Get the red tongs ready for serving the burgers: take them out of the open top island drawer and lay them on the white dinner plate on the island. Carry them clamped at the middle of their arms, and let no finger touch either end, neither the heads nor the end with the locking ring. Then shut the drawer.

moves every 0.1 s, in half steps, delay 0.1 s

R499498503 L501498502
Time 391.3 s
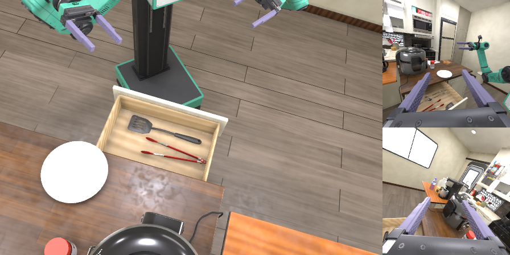C564 R464673387568507427435461435080e423734460 L562685437423507437437480575080e605734524

R502504504 L501504502
R502518504e500520500 L500520504e498520501
R501534502e500536500 L500534504e500538500
R499542503e499544498 L501542502e501544497
R501536502e499540498 L500536500e501540497
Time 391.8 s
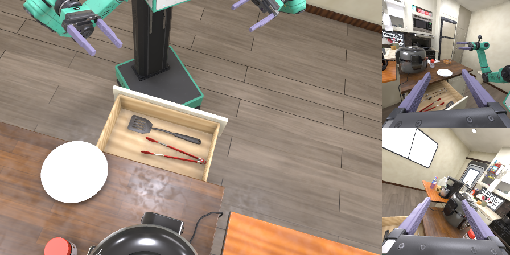C564 R464680387568507427435462435080e424741460 L562692437423507437437480575080e605741524

R501524502e497528499 L499526503e501528497
R500508504
hold
L502498504
hold
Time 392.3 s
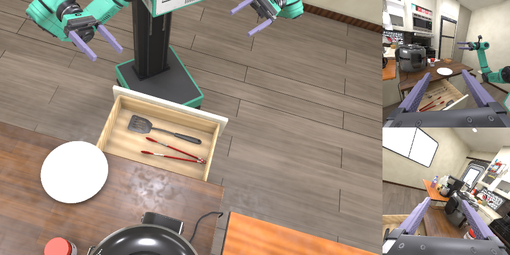C564 R464683387568507427435462435080e423744460 L562695438423507437437480575080e605744524

hold
R514526496504498505500
R527554493511496510500
R540576492517494514500
R546590491521492517500
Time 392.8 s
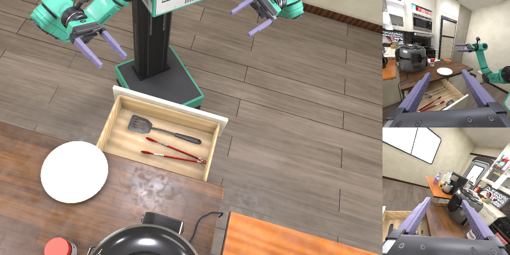C564 R469693385570517430439462430080e424746461 L562696437423507437437480575080e605744524

R550600489523492518500
R550604489524492520500
R550604489524492520500
R548602490524492520500
R548602490524492520500
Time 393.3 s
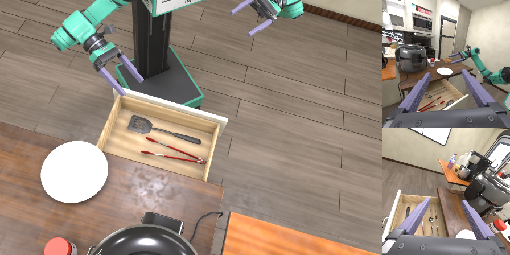C564 R483721382569543442451469419080e423746464 L562696437423507437437480575080e605744524

R549602492523492518500
R549602492523492518500
R550600489523492518500
R548600490524492520500
R548600490524492520500
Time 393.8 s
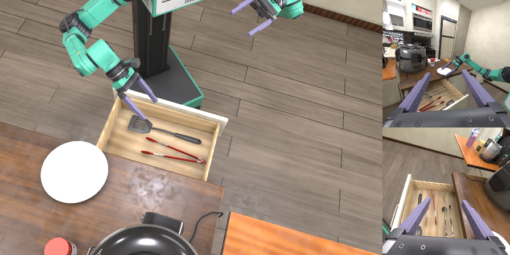C564 R496749379563566459462480410080e421739457 L562696437423507437437480575080e605744524

R546600491523492518500e522478449
R544600490521492519488e542502447
R544598490521492519500e558518449
R544598490521494517500e572528454
R544598492520494515500
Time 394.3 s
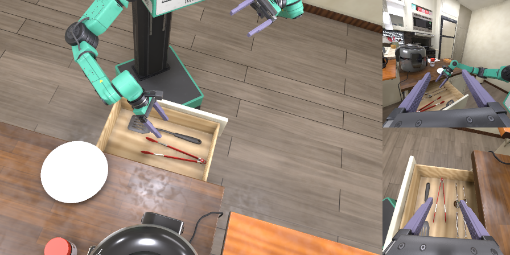C564 R507774376553582478471493405068e429738446 L562696437423507437437480575080e605744524

R545598494516494513500
R541596493508496508500
R535594491
R527580493
R519562494
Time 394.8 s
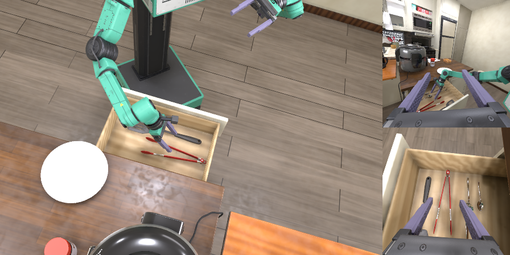C564 R518802374547588489475501403068e448747440 L562696437423507437437480575080e605744524

R510534498
R504510500
hold
hold
hold
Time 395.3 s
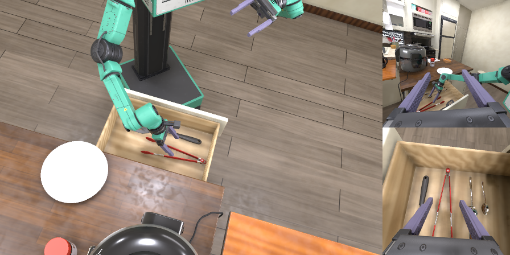C564 R519807374547587488475500403068e450748441 L562696437423507437437480575080e605744524

hold
R498496501
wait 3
R504522500500500500490
R511546500
R514558498
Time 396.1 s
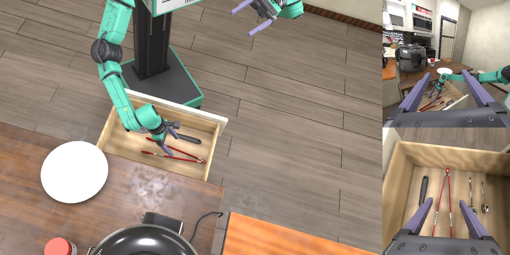C564 R519809374547587488475500403068e451749441 L562695438423507437437480575080e605744524

R514558496
R510550498
R504542500
R503534501
R504528500
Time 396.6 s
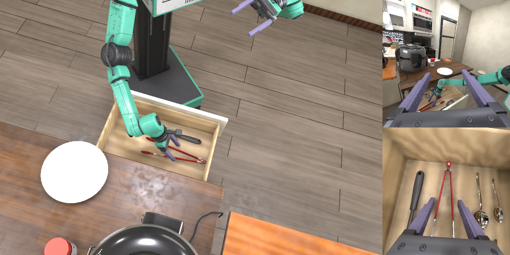C564 R522823373547587488475500403058e460751441 L562696437423507437437480575080e605744524

R503516501
hold
hold
R498498501500502500460
R499498503500500500460
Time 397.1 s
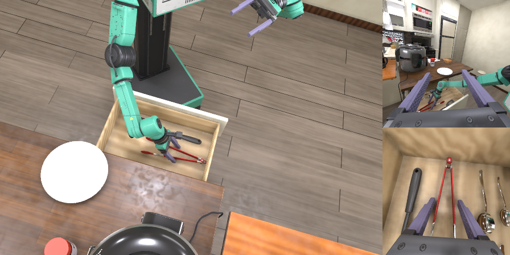C564 R523827373547587488475500403058e462752440 L562696437423507437437480575080e605744524

R499498503500500500460
R499498503500500500490
R498498501500500500491
R498498501500500500490
R499498503500500500490
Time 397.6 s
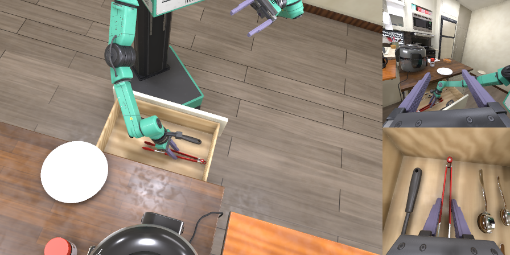C564 R523827373547587488475500403012e462752440 L562696437423507437437480575080e605744524

R501498502500500500494
R501498502500500500493
R501498502500500500493
R501498502500500500493
hold
R499498503500500500494
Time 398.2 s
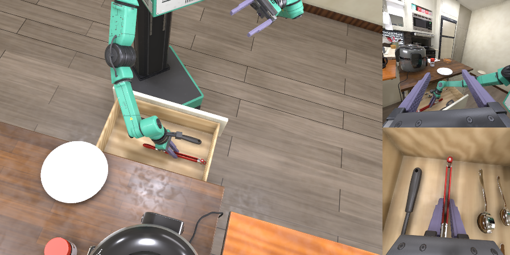C564 R523827373547588488475500403011e463752440 L562696437423507437437480575080e605744524

R499498503500500500494
R499498503500500500494 L499498503
hold
hold
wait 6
R499470503
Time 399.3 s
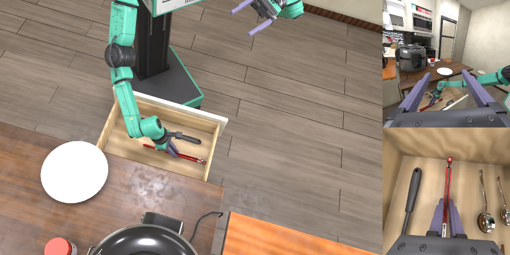C564 R523827373547588488475500403011e462752440 L562695437423507437437480575080e605744524

R497440503
R491414499e462490499
R487398495499502498500
R481392491500508500500
R476392489500514500500
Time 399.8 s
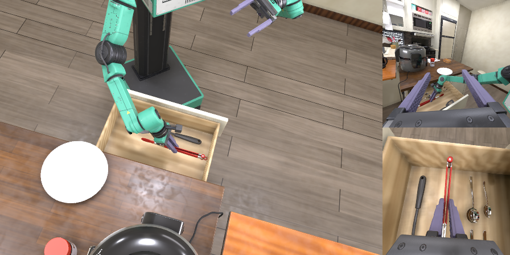C564 R521809372546587486473499404011e454750440 L562695437423507437437480575080e605744524

R475394487500524500500
R475396487501534497500
R467400484501538497500
R459406481500538500500e476474495
R448414475500538500500
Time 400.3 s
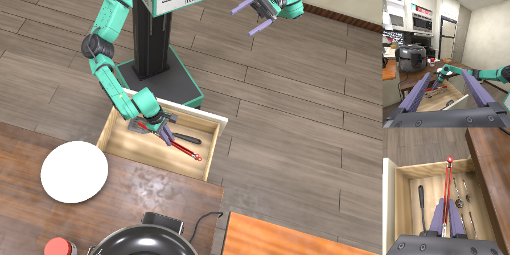C564 R513783368541587475448500415011e443742439 L562695437423507437437480575080e605744524

R437422470500540500500
R427432466500540500500
R420446465500538500500
R412458464500538500500
R409468461498538501500
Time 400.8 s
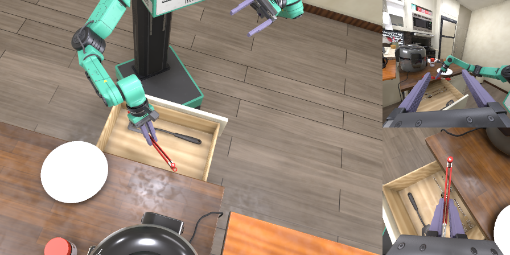C564 R492765358529588461419501441011e435733438 L562695437423507437437480575080e605744524

R406476460498540501500
R405484462500540500500
R405490462500538500500
R405494461498538501500
R405496461498540501500e504494494
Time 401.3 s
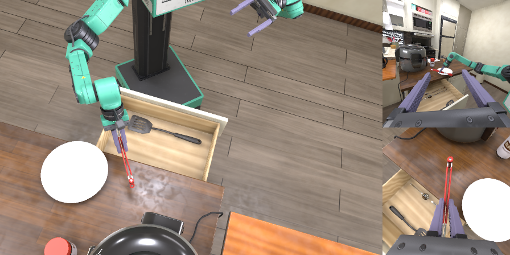C564 R467762347514587453404501473011e431728439 L562695437423507437437480575080e605744524

R404498463499540503500
R404502465499538503500
R406504464498538501500
R411510464498534501500
R419518468499528503500
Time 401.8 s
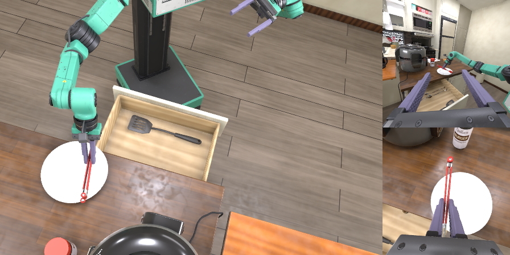C564 R442763336497588452400501508011e435725436 L562695437423507437437480575080e605744524

R435526476499516503500
R456528484
R477518492
hold
hold
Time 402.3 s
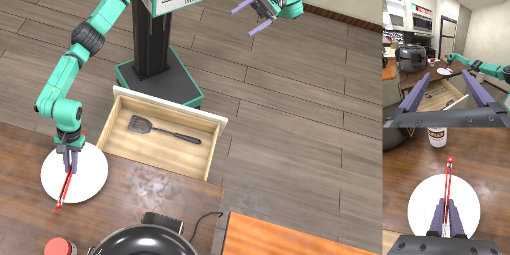C564 R431769331493587452401500515011e438723433 L562695437423507437437480575080e605744524

hold
hold
hold
R504496505
hold
hold
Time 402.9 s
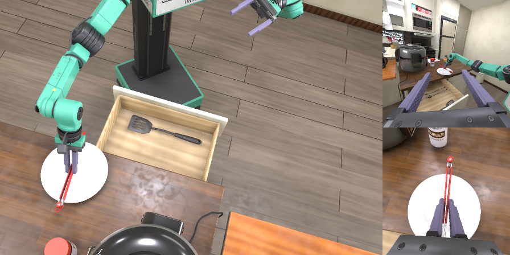C564 R432769331493587452401500515011e438723433 L562695437423507437437480575080e605744524

hold
R502512504
R502526504
R502524504
R500514504500500500540
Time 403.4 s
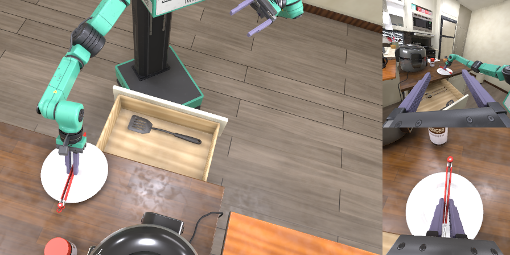C564 R432774331493587452401500515011e438724433 L562695437423507437437480575080e605744524

R500504504500500500540
R501500502500500500540
R501498502500500500512
hold
hold
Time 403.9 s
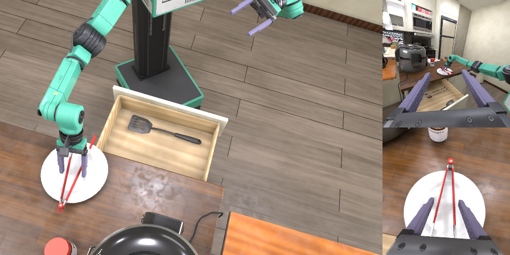C564 R432775331493588452401500515062e439724433 L562695437423507437437480575080e605744524

hold
R500466511
R505436517
R525428533
R549440548
R569464564502504499500e466510528
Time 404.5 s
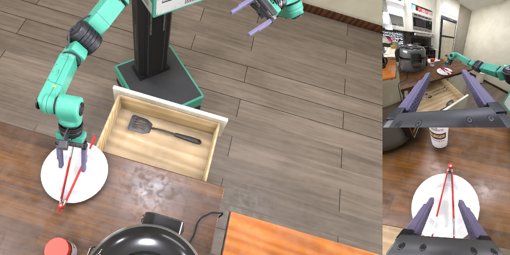C564 R434765335493587452401500515062e435723435 L562695437423507437437480575080e605744524

R582484569504506498460
R587498571506506498460
R586506574506508498460
R584514575506508498465
R584520573506506498500
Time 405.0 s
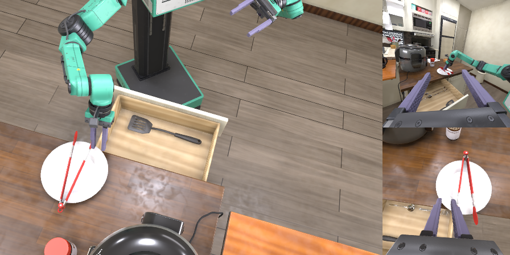C564 R454761352491588454402500520022e427725442 L562696437423507437437480575080e605744524

R582530574506506498500
R579536573504508498500
R575544572
R574546571
R570544572
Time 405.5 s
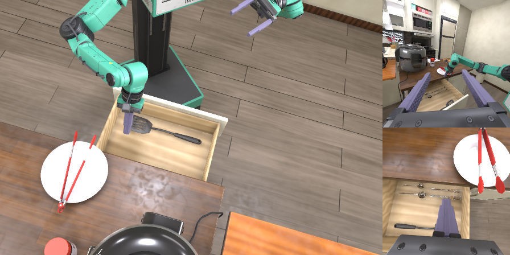C564 R475769370488589456403500526000e428729443 L562695437423507437437480575080e605744524

R570540577e526542500
R567536580500500500500
R566530583e530530494
R563524586498500501500e529512486
R560520589e531504480
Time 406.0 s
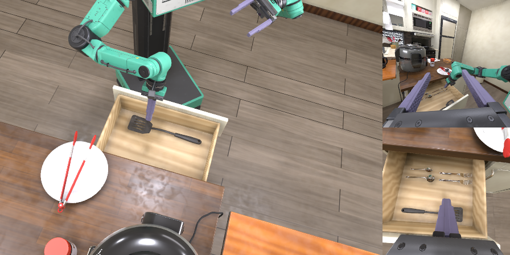C564 R495780393488589456403500526000e435738441 L562695437423507437437480575080e605744524

R557516593e537502475
R556512594e545502474
R554512594500500500500e556504474
R551516593e565506474
R546534587e565508479
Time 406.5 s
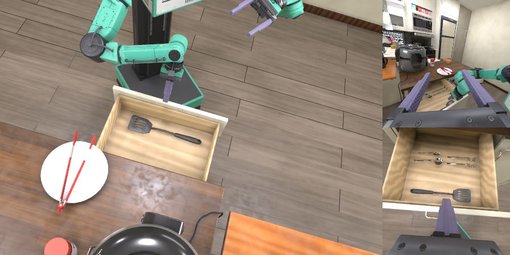C564 R510785418488588454403500526000e448739435 L562695437423507437437480575080e605744524

R540556572e559508485
R524576542e539500490
R507582510e518492490
R492564482e499484492
R487538469e487484495
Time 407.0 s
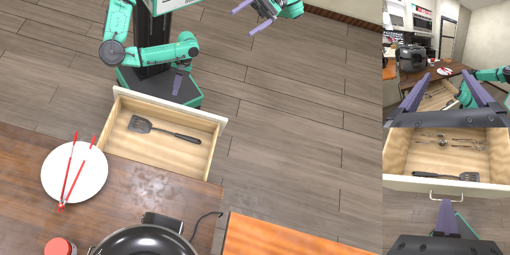C564 R517802429487588454403499526000e457739432 L562696438423507437437480575080e605744524

R491516478
R495504493499500498500
hold
R500498500500500500500
hold
